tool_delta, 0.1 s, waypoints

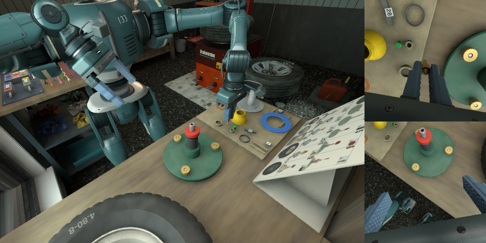R -173 235 418, 54 84 -2, -5 1 -100, 110. L 151 414 490, 0 100 0, -74 0 -67, 13. Base. Camera 526, -4 66 75, 100 6 0

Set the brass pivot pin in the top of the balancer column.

R500500500500501500500 L490564453501500501497 B499500500
